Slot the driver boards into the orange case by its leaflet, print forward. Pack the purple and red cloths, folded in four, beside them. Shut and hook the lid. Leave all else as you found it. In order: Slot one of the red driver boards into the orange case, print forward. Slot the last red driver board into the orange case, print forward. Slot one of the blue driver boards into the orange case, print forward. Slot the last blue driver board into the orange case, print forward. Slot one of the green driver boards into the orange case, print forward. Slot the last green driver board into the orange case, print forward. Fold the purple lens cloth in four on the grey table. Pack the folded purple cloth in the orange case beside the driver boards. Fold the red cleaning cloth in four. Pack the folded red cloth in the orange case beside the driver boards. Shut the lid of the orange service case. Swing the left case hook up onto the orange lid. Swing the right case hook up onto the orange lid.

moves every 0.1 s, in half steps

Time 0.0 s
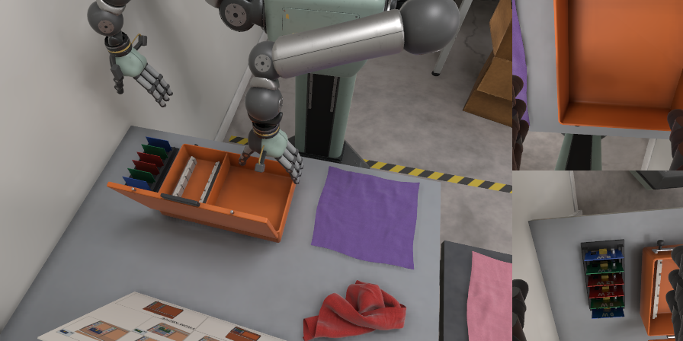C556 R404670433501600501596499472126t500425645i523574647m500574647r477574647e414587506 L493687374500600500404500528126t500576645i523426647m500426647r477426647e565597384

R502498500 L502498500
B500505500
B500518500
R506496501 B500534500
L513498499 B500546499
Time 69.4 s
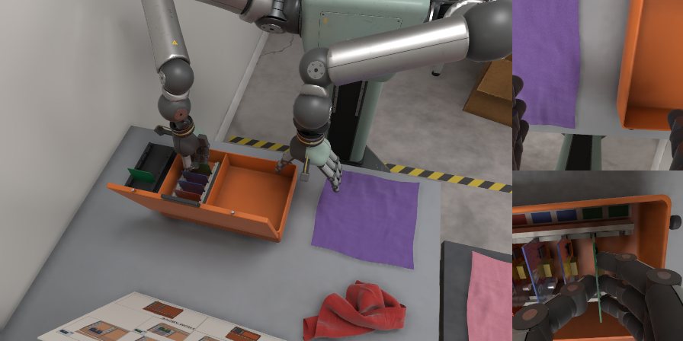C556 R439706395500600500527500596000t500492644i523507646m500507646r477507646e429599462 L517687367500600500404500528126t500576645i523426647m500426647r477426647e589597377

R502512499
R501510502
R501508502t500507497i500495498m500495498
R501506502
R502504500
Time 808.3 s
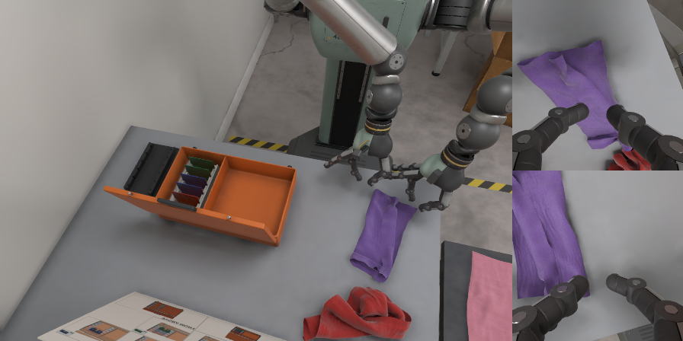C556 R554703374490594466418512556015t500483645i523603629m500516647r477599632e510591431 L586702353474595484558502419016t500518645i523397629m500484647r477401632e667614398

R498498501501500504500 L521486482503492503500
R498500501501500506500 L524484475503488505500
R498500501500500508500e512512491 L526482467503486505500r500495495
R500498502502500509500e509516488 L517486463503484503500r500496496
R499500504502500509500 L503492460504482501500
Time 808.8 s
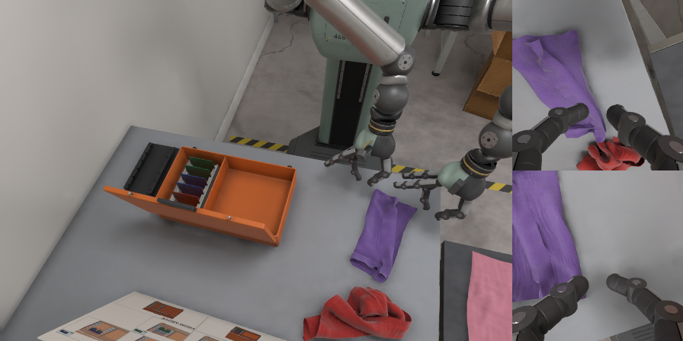C556 R554703374484593468418505556016t500483645i523603629m500516647r477599632e513592430 L591699344472595484568507427016t500518645i523397629m500484647r477400632e670615400

R497502503502500509500e515516489 L487498458503480497500
R497500503502502509500 L478498454501478494500
R500500502502502509500e515518489 L470498452501478494500
R501500504502500509500 L468498452501478494500
R503502507503498507500e511518490 L467498457501478494500
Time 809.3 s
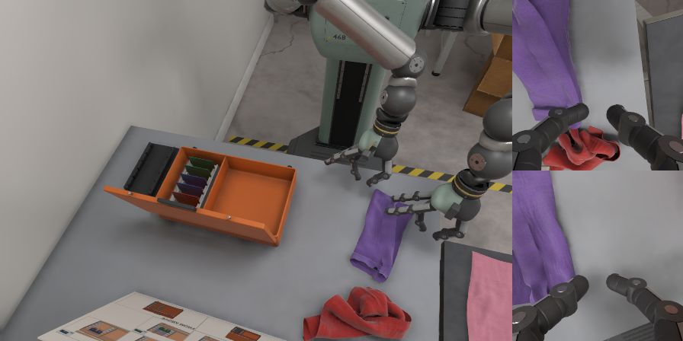C556 R554703374476592470418497557016t500483645i523603629m500516647r477599632e517595428 L585699331480596481581505442016t500518645i523397629m500484647r477401632e656613392

R501502506501496504500 L465498465501480494500
R504504511500494502500e494516488 L465500475501482494500
R507506516500490502500e493516488 L460502485499486496500
R510508519500490500500 L452508493499488498500
R512508517500492500500 L445512498500490500500
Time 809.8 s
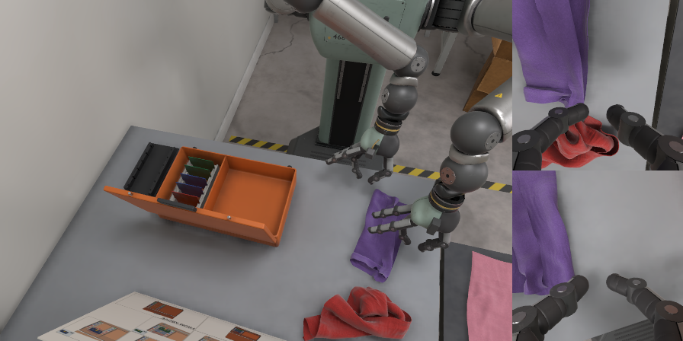C556 R556705377477592468414496551016t500483645i523603629m500516647r477599632e516598426 L575700325487597480589503454016t500518645i523397629m500484647r477401632e641613387

R511510513500492500500 L437516504500490502500
R510512509500490500500 L437520508498490500500e442510486
R510514502500492498500 L440522511498492500500e443510489
R509516496502494499500 L442522513500494500500e449514490
R510518492502494499500 L447526516e455518492
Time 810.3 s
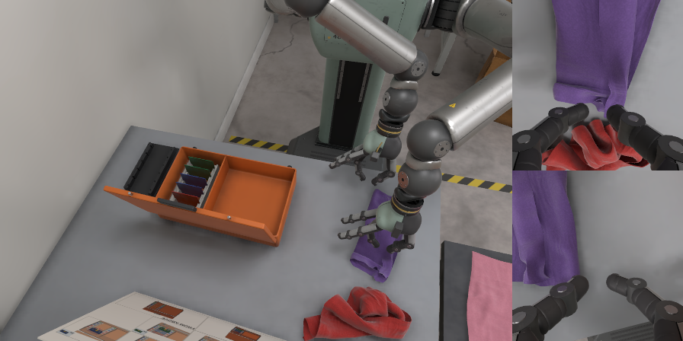C556 R559709377480593468410496544016t500483645i523603629m500516647r477599632e517600424 L558707327488597479592503461016t500518645i523397629m500484647r477401632e626615383

R512518493502494499500 L453526516
R510520494502496499500 L457528519
R505516495502496499500 L463528518
R502514499 L470524516
R502512500500498500500e494520488 L476520515
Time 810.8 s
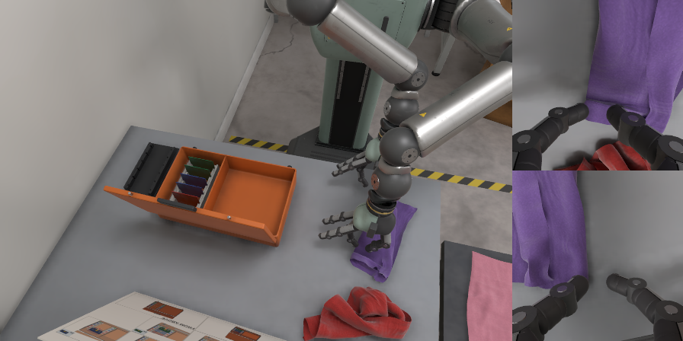C556 R561714376482593470409496541016t500483645i523603629m500516647r477599632e519604423 L548714330488597479592503461016t500518645i523397629m500484647r477401632e618620382

R500508500e491524488 L483512510
R500504500e490520489 L490506508
L494502507
hold
hold
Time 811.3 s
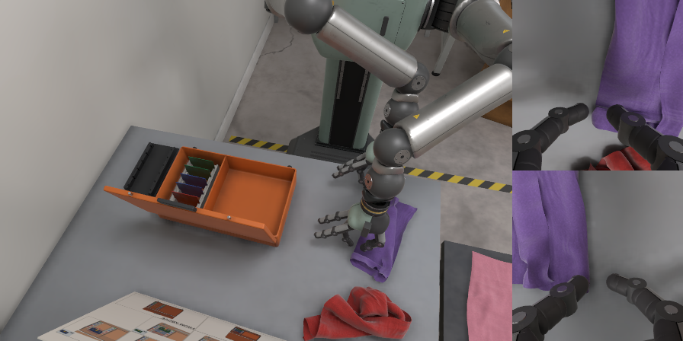C556 R562715375482593469409495540016t500483645i523603629m500516647r477599632e518608421 L546716331488597479592503461016t500518645i523397629m500484647r477401632e616621381

hold
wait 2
R501508504500502498500 L496508509498508501500
R505518505501504496500 L492518517495514503500
R503522503 L493522513
R500522502 L497522505
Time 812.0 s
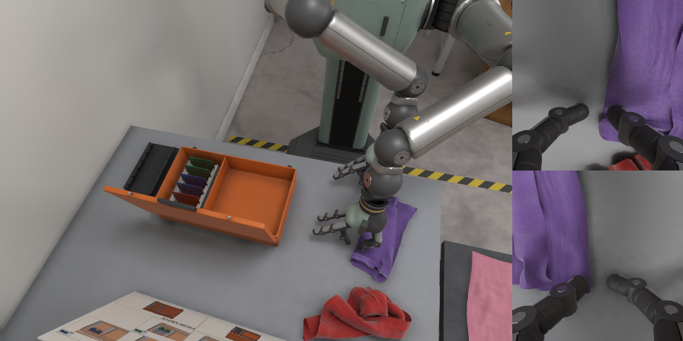C556 R563719376483594470409497542016t500483645i523603629m500516647r477599632e518610420 L545719333485596478589503455016t500518645i523397629m500484647r477401632e617623381

R499514504 L500514502500502500500
hold
hold
R500502502
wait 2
R502500500500500500500t500499501 L502504500t500501501
R507502497e499518494 L506504499
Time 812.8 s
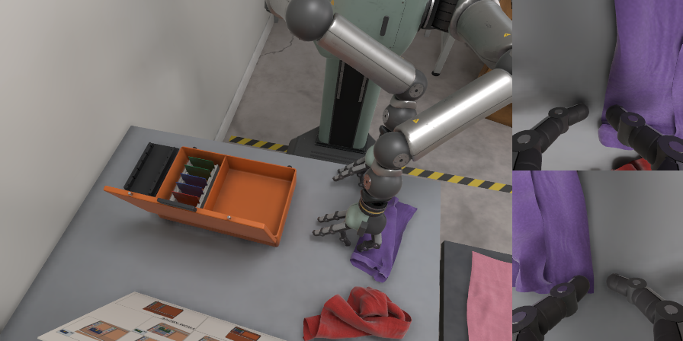C556 R563721376483594470409497542015t500484644i523603629m500516647r477599632e518611419 L546721333485596478589503454015t500517644i523397629m500484647r477401632e617624381

R511502496t500498501e500524492 L511504496t500502501
R511502496e502520492 L511504496
R511500496t500495502e505514495 L514504495t500505502
R511500496 L513504497t500506502
R511502496t500494502 L513504497t500507502
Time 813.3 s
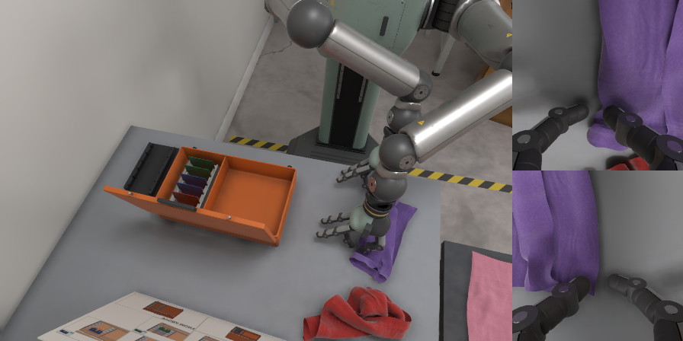C556 R565720374483594470409497542014t500485644i523603629m500516647r477599632e519615418 L548721332485596478589503454013t500514644i523397629m500484647r477401632e619624380

R511502496 L511504496
Rt500494502 L509504498t500508502
Rt500494502 Lt500508503
Rt500494502 Lt500508503
Lt500508503
Rt500499501m500498500 Lt500503502m500502500r500497497
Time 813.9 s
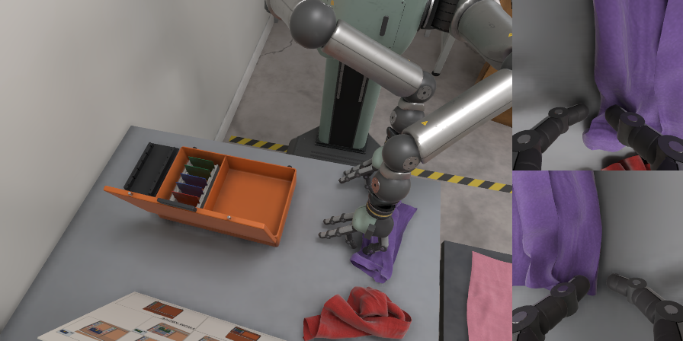C556 R567720374483594470409497542015t500483645i523603629m500516647r477599632e520616418 L549721331485596478589503454015t500516644i523397629m500484647r477401632e620624381

Rt500501500m500497499 Lt500499500i500501501m500504499
Rt500507498i500496503m500489496r500501499 Lt500493498i500503503m500512496r500499499
Rt500512495i500494505m500481492r500498502 Lt500488495i500506505m500520491r500502501
Ri500494505m500484493r500495504 Li500507506m500516493r500505504
R497500503t500514494i500494505m500482491r500494504 Lt500486494i500506505m500517491r500505504
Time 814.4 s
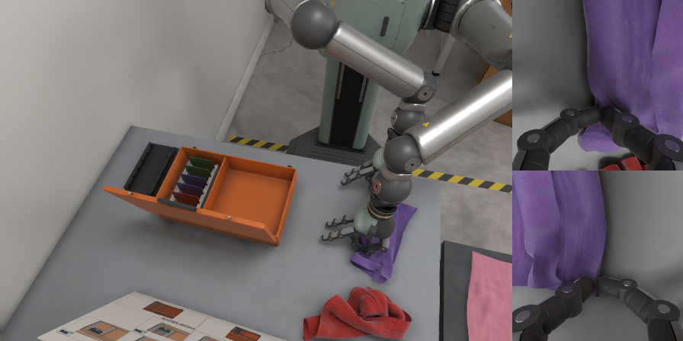C556 R567721373483594470409497542000t500489643i523598633m500506643r477597634e520616418 L550721331485596478589503455000t500510642i523402633m500496642r477406636e621624380

Rt500517492i500494505m500479488r500494504 Lt500486494i500506505m500518490r500503502
R497500503i500493505m500478488r500494504 L495500505t500485493i500507505m500520489r500502502
R497500503t500517492i500493504r500493504 Lt500484493m500521488r500502501
R495500503i500493504r500493504 Lr500503502
Ri500493504m500477487r500494504 L497502503t500484492i500504502r500502501
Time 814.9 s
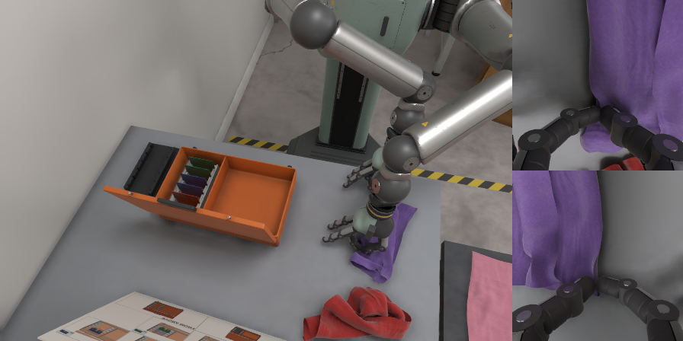C556 R567721374483594470409497542000t500489643i523588640m500506643r477586641e520616418 L550721331485596478589503455000t500509643i523410639m500496643r477412641e620624380

Ri500493504r500494503 Lt500484492i500504502m500522487
Ri500493504 Li500504502
Ri500494503r500497501 Li500505503
Rr500496502 Li500505503
Ri500497501r500495502 Lt500483492
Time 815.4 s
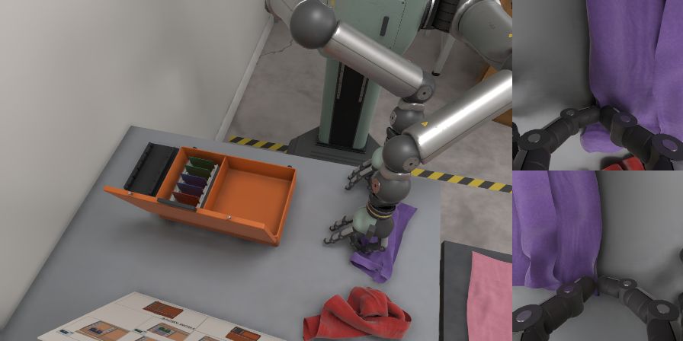C556 R567721374483594470409497542000t500489643i523579645m500506643r477583643e520616418 L550721331485596478589503455000t500509643i523417643m500496643r477416643e620624380

Li500502501
Rr500495502
hold
Li500501500m500523487
hold
Li500501500
R500498502 L497502503i500502501m500523486
R502492500 L500494502
R502484500 L501486502
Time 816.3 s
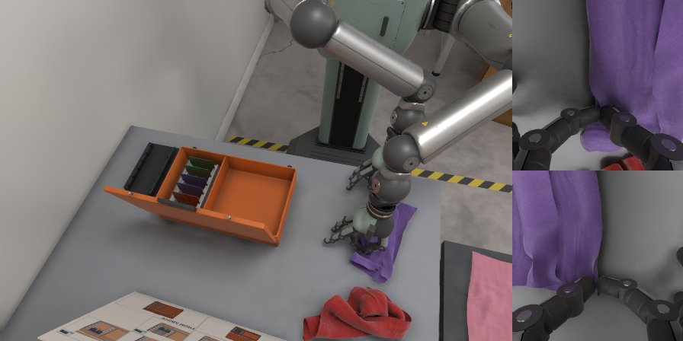C556 R567720374483594470409497542000t500489643i523577645m500506643r477579644e520615418 L550720331485596478589503454000t500509644i523422645m500496644r477416643e620624381

R504478501t500515493m500480489 L501478502t500485493i500502500m500520489
R504474501t500509496i500499500m500488495r500498501 L503474503t500491496i500502500m500512494e501484504
R504476501t500506498m500492497 L504474501t500493497m500508496
R502478500 L504478501i500499500
Ri500501500 L502486500
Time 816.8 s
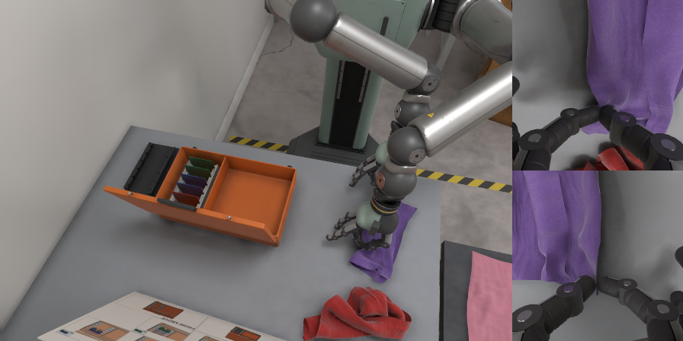C556 R568714373483594470409497542000t500489644i523576645m500506644r477577645e520612419 L551715331485596478589503455000t500509644i523423645m500496644r477416643e622620382

R500494502t500507497
Rr500501500
hold
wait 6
R500494502 L501494502
R502488500 L504488501
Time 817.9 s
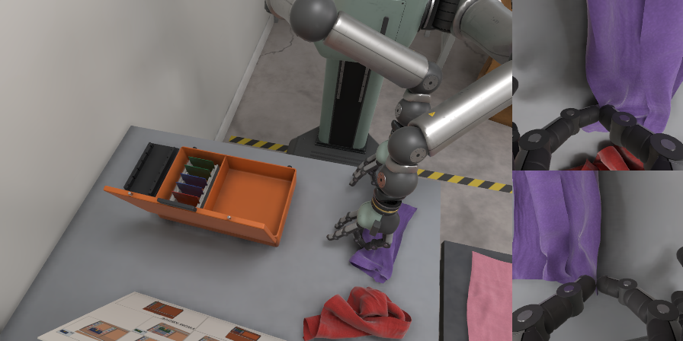C556 R568714373483594470409497542000t500489644i523577645m500507644r477578645e520612419 L551714331485596478589503455000t500509644i523422645m500496644r477416643e622620382

R506478499 L507478497
R508472500 L511472496
R508466500 L511466496
R506462499 L511462496
R504458499 L509460496
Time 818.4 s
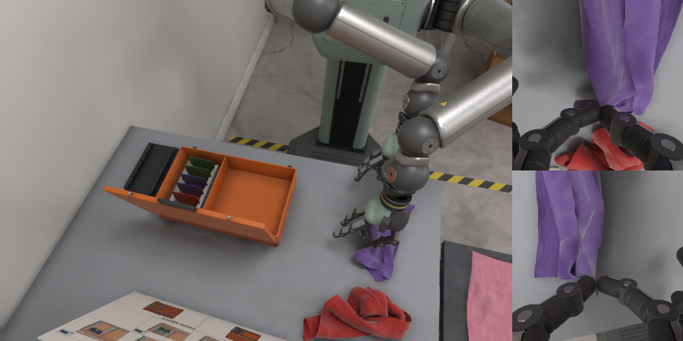C556 R570705373483594470409497542000t500489644i523577645m500507644r477578645e521608421 L554706329485596478589503455000t500509644i523422645m500496644r477416643e625616383

R502460500 L508460500
R500460500 L504460501
R500460502 L504462501
R500460502 L502460500
R498460501 L502458500e494476509
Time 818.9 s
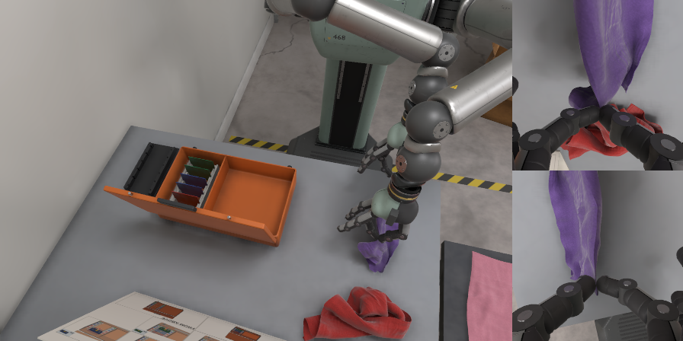C556 R571695372483594470409497542000t500489644i523577645m500507644r477578645e521603424 L556696329485596478589504455000t500509644i523422645m500496644r477416643e626611385

R497460503e503472515 L500458500
R497460503e506470520 L500458502
R497462503e506472520 L501462504
R497466503e503478515 L500466502
R498476501 L500476502
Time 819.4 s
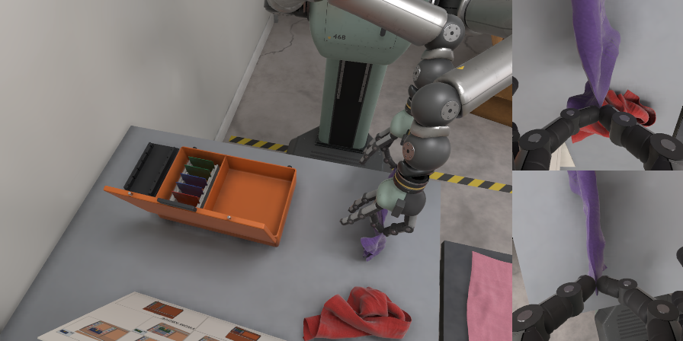C556 R570685372483594470409497542000t500489644i523577645m500507644r477578645e522595429 L556686328485596478589504455000t500509644i523422645m500496644r477416643e626606387

R498486501 L498484501
hold
R499496504 L500496502
hold
hold
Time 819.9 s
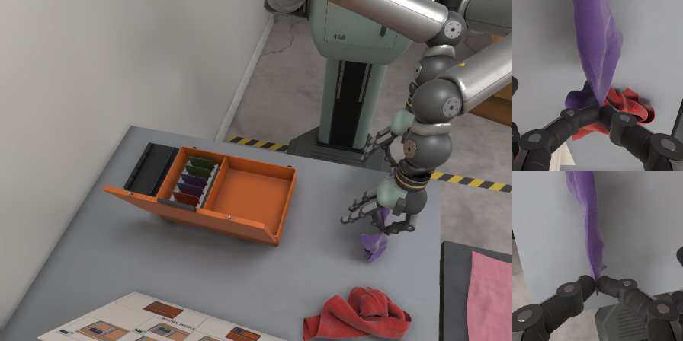C556 R570684373483594470409497542000t500489644i523577645m500507644r477578645e521594429 L556685328485596478589504455000t500509644i523422645m500496644r477416643e626605388

R498498501
hold
hold
hold
hold
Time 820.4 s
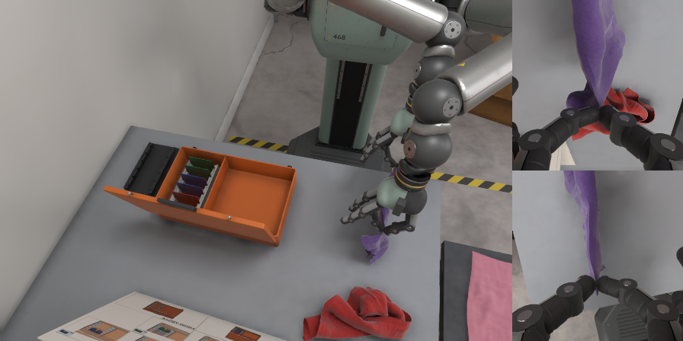C556 R570684372483594470409497542000t500489644i523577645m500507644r477578645e521594429 L556685328485596478589503455000t500509644i523422645m500496644r477416643e626605388

hold
hold
hold
hold
hold
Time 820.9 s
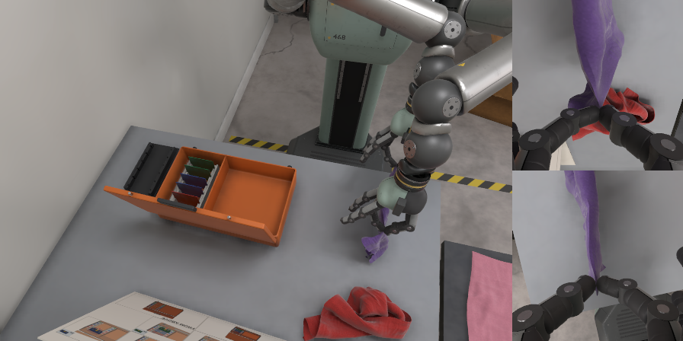C556 R570684372483594470409497542000t500489644i523577645m500507644r477578645e521594429 L556685328485596478589503455000t500509644i523422645m500496644r477416643e626605388

hold
hold
hold
hold
R499502504 L499502504
R499506504 L497506503
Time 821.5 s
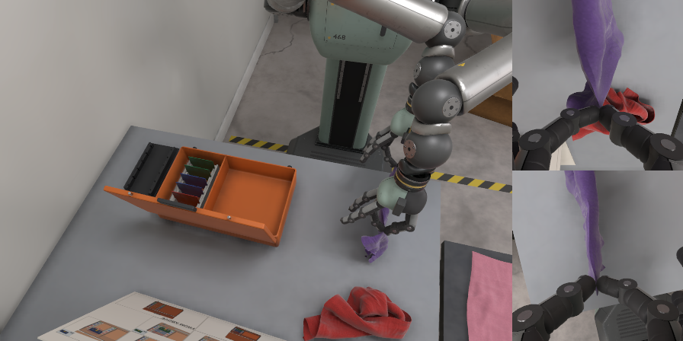C556 R570684372483594470409497542000t500489644i523577645m500507644r477578645e521594429 L556685328485596478589503455000t500509644i523422645m500496644r477416643e626605388

R500514502 L498512501
R500520502 L500520502
R497528503 L500528502
R497532503 L497530503
R491532504 L490532506
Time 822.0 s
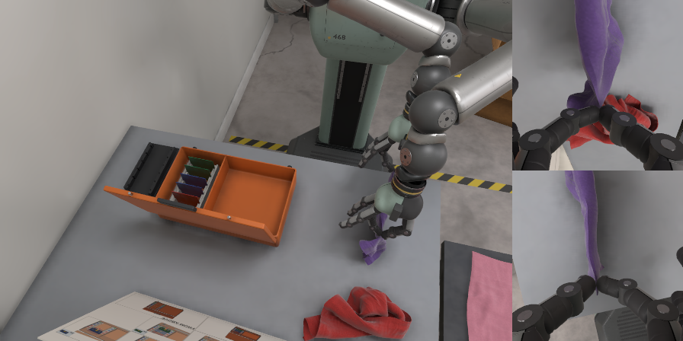C556 R570691372483594470409497542000t500489644i523577645m500507644r477578645e522597427 L556691328485596478589503455000t500509644i523422645m500496644r477416643e626608386

R484532507 L484532509
R475530509 L475528509
R471530512 L471528512
R466528513 L466528513
R466526513 L466526513
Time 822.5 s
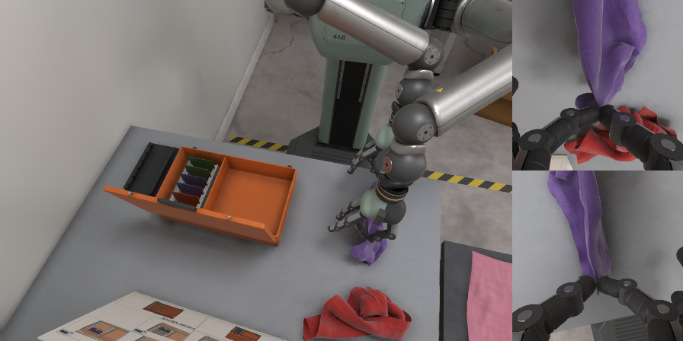C556 R564700374483594470409497542000t500489644i523577645m500507644r477578645e516600424 L549700330485596478589503455000t500509644i523422645m500496644r477416643e621613384

R469526511 L469524509
R471526512 L471526510
R469526509 L471528512
R469526509 L469526511
R469526511 L469524511
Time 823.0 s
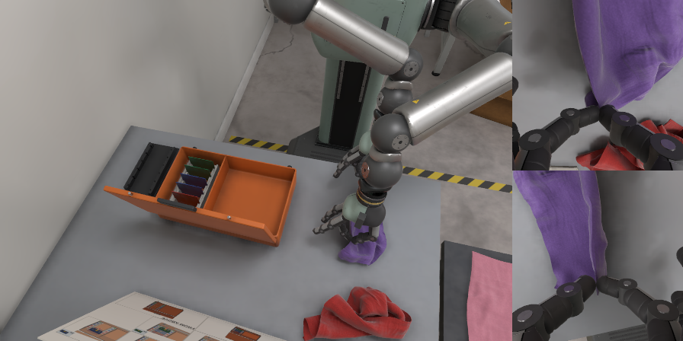C556 R556707376483594470409497542000t500489644i523577645m500507644r477578645e509603422 L541708332485596478589503455000t500509644i523422645m500496644r477416643e614617383

R469524511 L469522511e467512501
R469522511 L471522512
R468522513 L468520513
R469518511 L469518511
R469516511 L469516511
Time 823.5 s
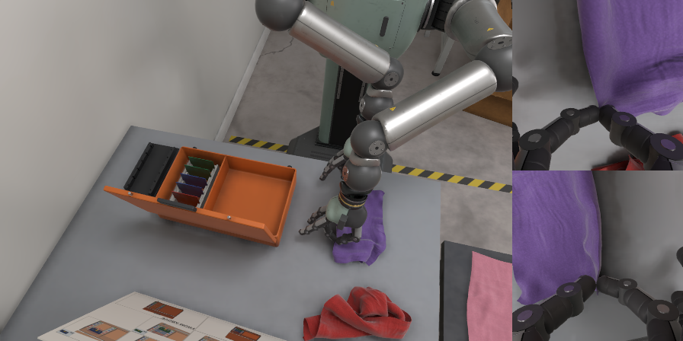C556 R547713379483594470409497542000t500489644i523577645m500507644r477578645e502605422 L533714335485596478589503455000t500509644i523422645m500496644r477416643e606621383

R473514512 L473514510
R477510509e484500500 L477510511
R484506507 L486504507
R491502504 L493502504
L497500503
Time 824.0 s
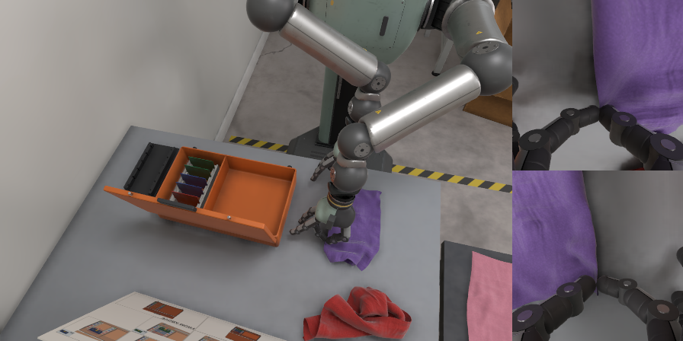C556 R542716380483594470409497542000t500489644i523577645m500507644r477578645e498605422 L527717336485596478589503455000t500509644i523422645m500496644r477416643e601623383

hold
L500498502
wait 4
L501498502
hold
hold
hold
Lt500495498i500498499m500507497r500497498
Lt500501500i500488494m500499500r500489492
Lt500508501i500486492m500490502r500483487
